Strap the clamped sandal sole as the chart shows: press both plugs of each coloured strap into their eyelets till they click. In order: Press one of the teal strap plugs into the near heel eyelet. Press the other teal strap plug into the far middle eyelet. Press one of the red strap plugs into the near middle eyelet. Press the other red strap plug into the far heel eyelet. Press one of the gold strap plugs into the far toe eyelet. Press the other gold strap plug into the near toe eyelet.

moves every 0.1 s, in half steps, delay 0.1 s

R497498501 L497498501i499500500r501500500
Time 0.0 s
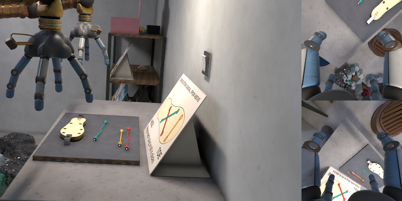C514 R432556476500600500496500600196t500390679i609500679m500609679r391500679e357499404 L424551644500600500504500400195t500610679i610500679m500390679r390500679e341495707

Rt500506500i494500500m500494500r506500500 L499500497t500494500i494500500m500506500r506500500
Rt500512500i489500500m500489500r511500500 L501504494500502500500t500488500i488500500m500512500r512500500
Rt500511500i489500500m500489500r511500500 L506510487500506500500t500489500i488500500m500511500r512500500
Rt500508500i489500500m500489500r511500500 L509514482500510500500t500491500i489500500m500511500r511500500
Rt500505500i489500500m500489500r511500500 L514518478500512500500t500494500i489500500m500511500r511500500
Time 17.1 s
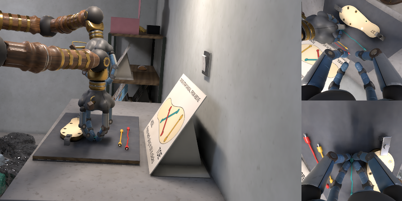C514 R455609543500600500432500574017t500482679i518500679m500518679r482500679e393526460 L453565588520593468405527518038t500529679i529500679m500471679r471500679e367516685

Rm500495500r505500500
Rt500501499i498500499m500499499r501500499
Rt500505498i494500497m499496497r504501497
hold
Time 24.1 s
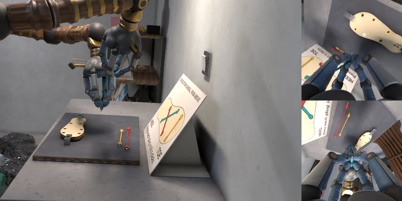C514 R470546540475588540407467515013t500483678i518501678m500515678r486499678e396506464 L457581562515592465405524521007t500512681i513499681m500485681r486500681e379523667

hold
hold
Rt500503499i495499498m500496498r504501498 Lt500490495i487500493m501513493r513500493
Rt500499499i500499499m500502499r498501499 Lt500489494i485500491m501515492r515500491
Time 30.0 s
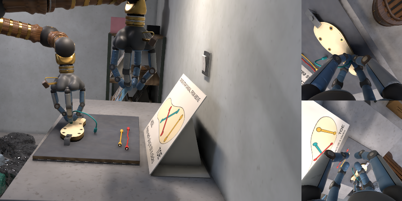C514 R487550507500600500402500522030t500475679i525500679m500525679r475500679e394495461 L424601574512599489402510481004t500509680i512499680m499486680r489501679e372528676

L508512495
L504512498
L500514500
L499514502
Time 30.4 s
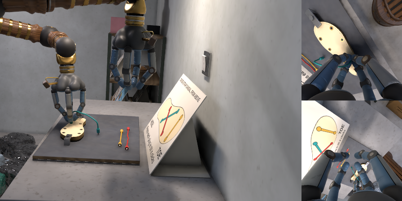C514 R487550507500600500402500522030t500475679i525500679m500525679r475500679e394495461 L425601574511599489402509481004t500510680i512500680m499487679r489502680e372528676

hold
hold
hold
hold
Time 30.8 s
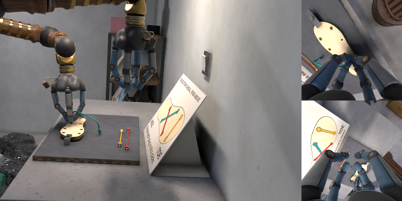C514 R487550507500600500402500522030t500475679i525500679m500525679r475500679e394495461 L425601574511599489402509481004t500510680i512500680m499487679r489502680e372528676

hold
hold
hold
hold
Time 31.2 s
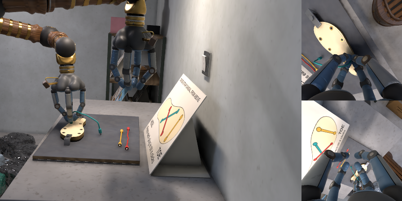C514 R487550507500600500402500522030t500475679i525500679m500525679r475500679e394495461 L425601574511599489402509481004t500510680i512500680m499487679r489502680e372528676

L500510500m501510495
L500508500t500498497i495500496m501505496r504498496e504500493
L498504499t500511501i505500498m501496498r494498498e504494498
L498498499t500513500i512500499m501489499r487498499e503500495
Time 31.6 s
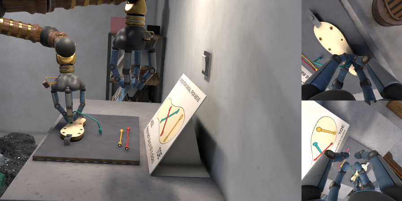C514 R488550507500600500402500522030t500475679i525500679m500525679r475500679e394495461 L425601574511599489402509481004t500510680i512500680m499487679r489502679e372528676

L498492499t500512499i513500499m501488500r486499500e502500497
L496488500t500507499i510500501
L494488501t500503499i504500501m500496501r496500501
L496484502
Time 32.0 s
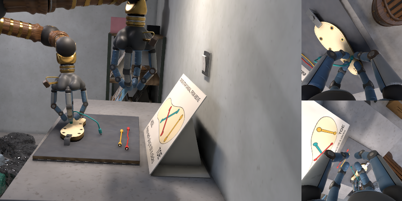C514 R488550507500600500402500522030t500475679i525500679m500525679r475500679e394495461 L425600574511599489402509481028t500524679i524500678m500476678r476500678e372527676

L496476502
L496466502m500501500
L494452501
L498442499e508464498
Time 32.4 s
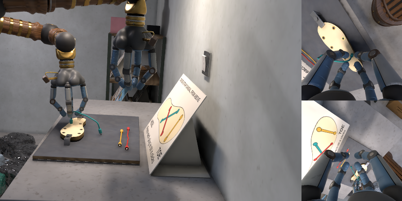C514 R488550507500600500402500522030t500475679i525500679m500525679r475500679e394495461 L424595574511599489402509481031t500525679i525500679m500475679r475500679e372525677

L514442492504494505500
L535446482508484510500t500503500i503500500m500497500r497500500
L559458466513476517500t500504500i504500500m500496500r496500500
L576472457517470522500
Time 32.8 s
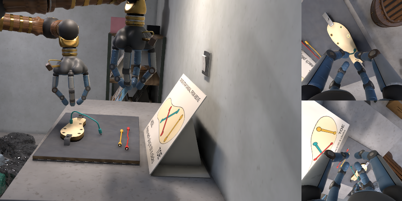C514 R487550507500600500402500522030t500475679i525500679m500525679r475500679e394495461 L428583573508599492403506476031t500526679i525500679m500475679r475500679e377516672

L577490456518468520500e559478370
L569502460517470518500e549484375
L560518467516474517500e536496381
L556530471513476513500
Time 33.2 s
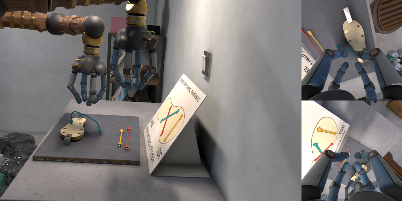C514 R488550507500600500402500522030t500475679i525500679m500525679r475500679e394494461 L444580564491599505411494454038t500529679i529500679m500472679r471500679e389510646

L551532475513478510500
L543536480511482509500
L540532480511484509500
L534526483510486506500
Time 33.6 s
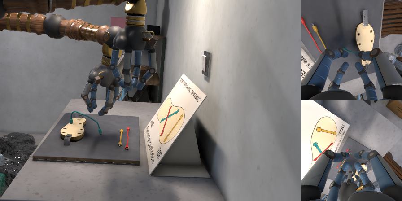C514 R488550507500600500402500522030t500475679i525500679m500525679r475500679e394495461 L456587558478597511421489439038t500529679i529500679m500472679r471500679e394513622

L523520489507490504500
L511512497504494500500
L501506503
hold
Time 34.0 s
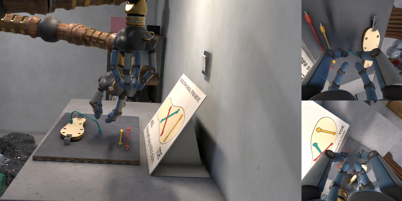C514 R488550506500600500402500522030t500475679i525500679m500525679r475500679e394495461 L462591555472595514428488432038t500529679i529500679m500472679r471500679e394516604

hold
hold
hold
hold
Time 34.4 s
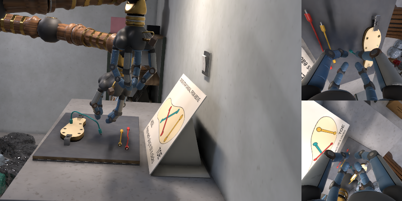C514 R488550507500600500402500522030t500475679i525500679m500525679r475500679e394495461 L462591555473595514428489432038t500529679i529500679m500472679r471500679e394516604

L494498506
L494498506
hold
hold
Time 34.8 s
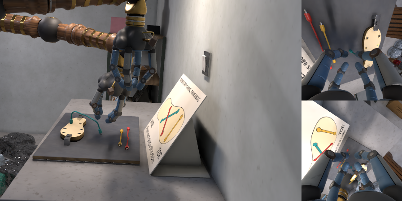C514 R488550507500600500402500522030t500475679i525500679m500525679r475500679e394495461 L461591555473595514427489432038t500529679i529500679m500472679r471500679e394516605

hold
L493510503499500502500t500497500i496500500m500503500r503500500
L490522505500500504500t500495500i495500500m500505500r505500500
L487532506501500506500i494500500
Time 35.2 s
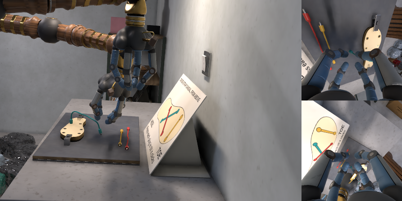C514 R488550507500600500402500522030t500475679i525500679m500525679r475500679e394495461 L461593556472595514428488432035t500527679i527500679m500473679r472500679e394516605

L487536506503500507500t500499500i498500499m500501500r501500500
L485534505t500497498i494500497m500505497r505500497e495518466
L485526505t500498500i499500500m500502500r502500500
L488520509t500499499i497500499m500503499r503500499
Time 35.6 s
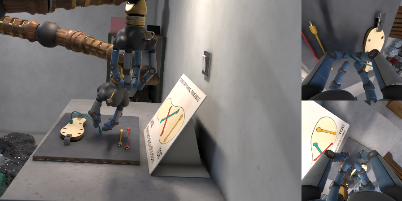C514 R488550507500600500402500522030t500475679i525500679m500525679r475500679e394495461 L459602556468593516428487432025t500523678i521500678m500478677r478500677e393521602

L489520507t500498500i496500499m500504499r504500499
L490516505t500498499i495500498
L492510502
Lt500501501i504500502m500497502r497500502
